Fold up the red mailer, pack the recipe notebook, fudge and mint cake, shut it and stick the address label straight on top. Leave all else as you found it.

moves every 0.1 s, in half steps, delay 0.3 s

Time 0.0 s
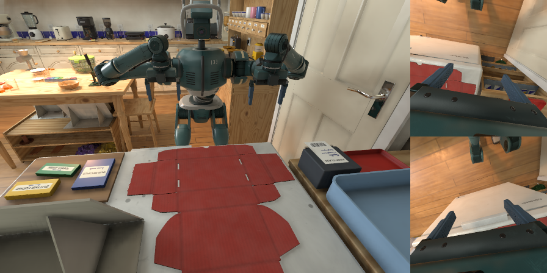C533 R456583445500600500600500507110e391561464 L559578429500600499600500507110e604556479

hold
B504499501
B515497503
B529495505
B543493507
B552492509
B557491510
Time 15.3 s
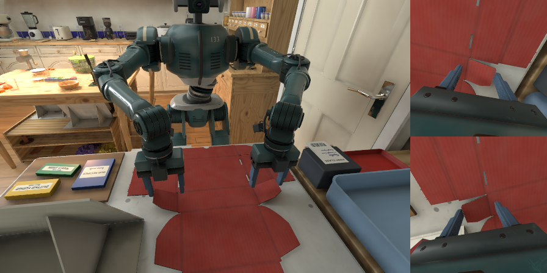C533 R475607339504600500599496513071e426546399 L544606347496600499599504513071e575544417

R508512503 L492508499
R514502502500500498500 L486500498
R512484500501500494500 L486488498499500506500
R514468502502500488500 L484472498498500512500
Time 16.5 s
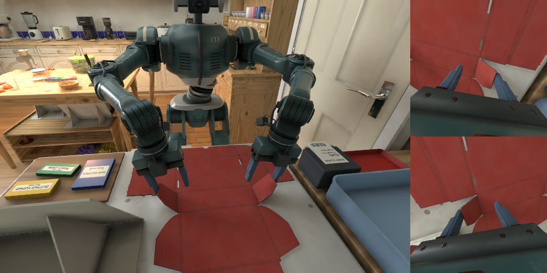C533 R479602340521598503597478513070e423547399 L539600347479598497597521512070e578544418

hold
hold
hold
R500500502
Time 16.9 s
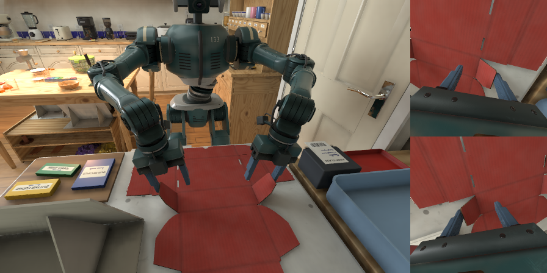C533 R480601340522598503597478513070e423546399 L539600347478597497597522512070e578543418

hold
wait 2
R506490499501500492488 L490490497499500508488
R514478498502500484476 L478478495498500514476
R522478501500500484500 L474478495498500514500
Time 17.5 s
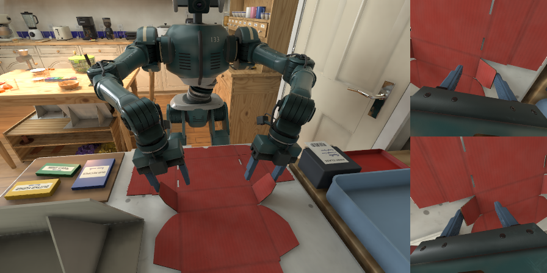C533 R480601340522598503597478513070e422546399 L539600347478597497597522512070e579543418

R528488504502500488479 L470486496498500512484
R534502504501500490500 L464502495499500510500
R542512505501500490500 L458514495499500510500
R546522506501500490500 L456524494499500510500
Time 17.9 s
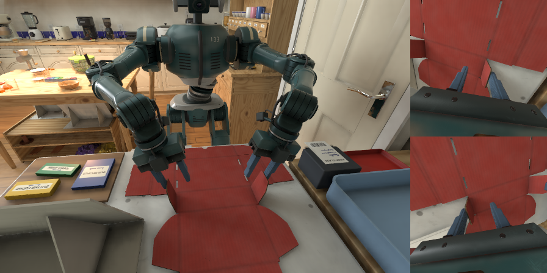C533 R483598340531595504594469513047e421546399 L534596346470595496594531512043e578543418

R542530505501500492500 L458530495499500510500
R534536504501500492500 L466536496499500510500
R524540503501500492500 L474538497499500508500
R514542502501502494500 L484542498
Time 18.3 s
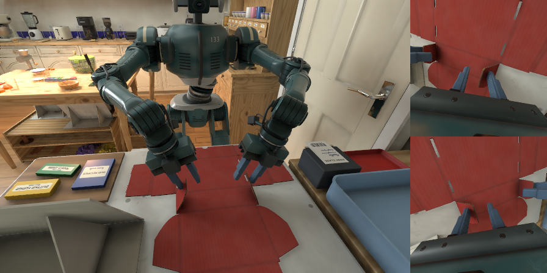C533 R492601342538593505592462512040e425549399 L526599345463593495592538512041e575546417

R506534499 L494534499
R490496499499500508500 L510496501501500494500
R476460497498500516507 L526460501502500484506
R461450493497500524500 L542450503503500476500
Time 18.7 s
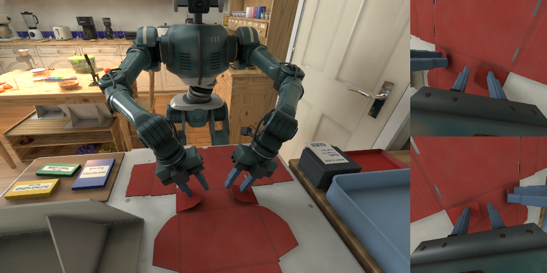C533 R497609342542591505590458511039e428554400 L521607344459591495590542512040e571551417

R452462494496500530509 L548462506504500470509
R452480494496500532500 L550480506504500468500
R458494501496500532507 L543492512504500468507
R467502538497500524500 L522502545503500476500
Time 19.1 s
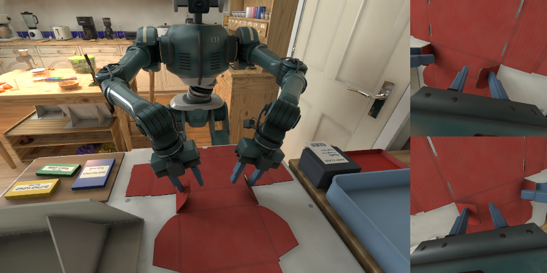C533 R491602341529596504595470512051e428549399 L527600345471596496595529512050e572546416

R474504575498500516503 L506506579502500484503
R469508597 L505508601501500492500
R463512602501500504503 L508510608502500496503
R457516603 L514514611502500498500
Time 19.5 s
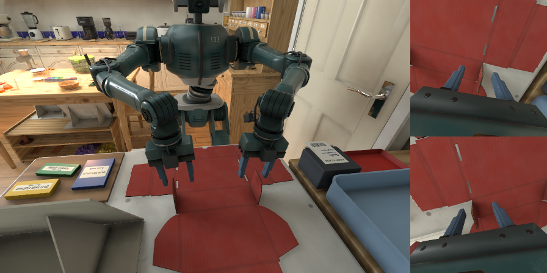C533 R482601346510600501599490513064e425544398 L534599352490600498599510513064e575541417

R457516603502500502500e419498532 L518514611
R455518603e425502537 L520514613502500500500e568496551
R455520597502500500503e428506539 L517518607502500500503
R464536578 L513536584
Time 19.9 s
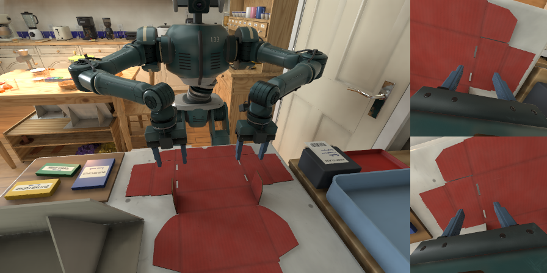C533 R474603368506600500599494513067e406545403 L536602375494600498599506513067e592541426

R477552554 L509552558502500500500
R488546529 L504546531
R497526510 L501526510
R500512500 L500510502
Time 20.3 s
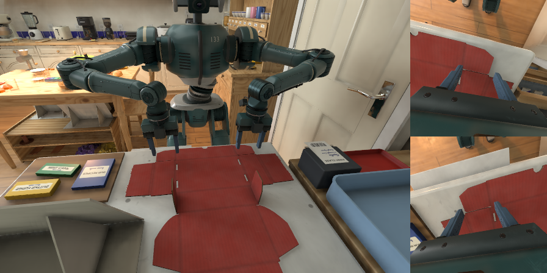C533 R466609386506600500599494513070e392547411 L540608395494600498599506513070e604541436

L500508500
hold
R500508500
hold
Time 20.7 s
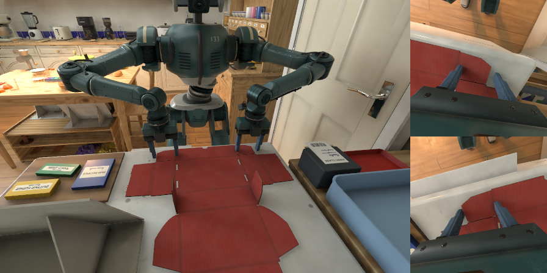C533 R465614388506600500599494513070e390549412 L540612397495600498599505513070e605544438

R502506498500498498500 L492506497
R504504497 L484506496
R510504497 L478506495
R516504498 L476506495
R516500498 L482502496
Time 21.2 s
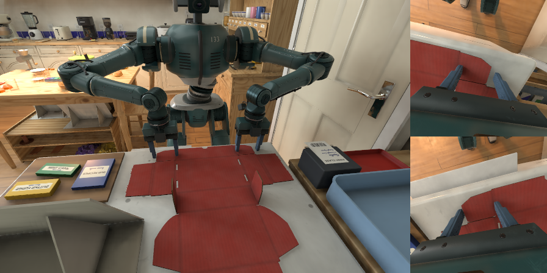C533 R465614388505600501599495513070e391549412 L540612397496600499599504513071e605544437

R512494500 L490496497
R514482500 L488484496499500504500
R516470500 L484472498
R520464503 L480464497
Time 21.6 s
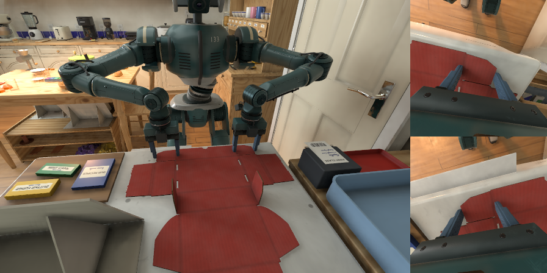C533 R465614388504600501599496513072e392549411 L537612396496600499599504513071e603544435

R520468503 L480468497
R502500500 L498500500
R482534498 L518532502
R482540498 L516540502
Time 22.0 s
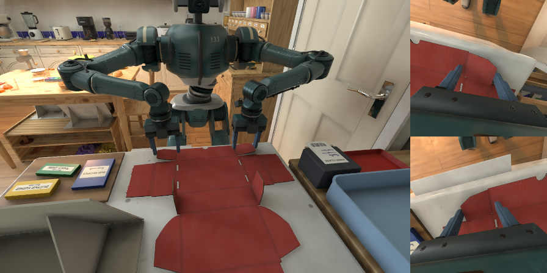C533 R466609388504600500599496513072e392547411 L537608396496600499599504514072e603542435

R496526499 L504526501
R508512501 L492512499
R514500500 L486500498
R514486500501500494500 L486488498499500506500
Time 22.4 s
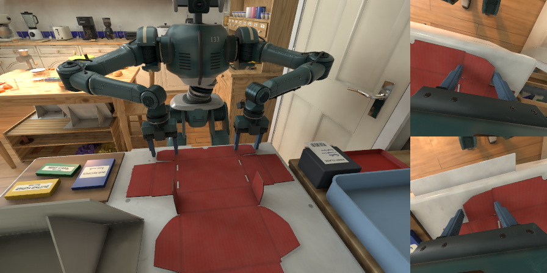C533 R464612388506600501599494513070e390549412 L538611397495600499599505513070e604544437

R512470502502500488500 L486472496498500512500
R518458504502500484500 L482460498498500516500
R522458505502498482500 L478456497498500518500
R526460503502498482500 L472460496497502520500
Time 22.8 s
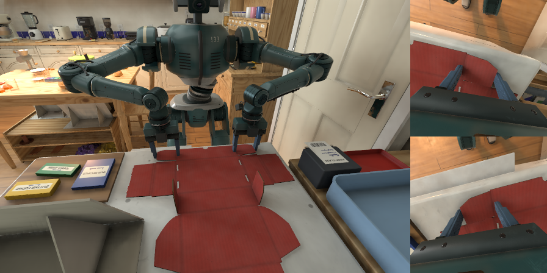C533 R466613388507600501599493513071e391549412 L537612396494600499599506514071e604545436

R528466504502500482500 L470466496498502518500
R518480502 L482480498498500512500
hold
R502498500500500498500
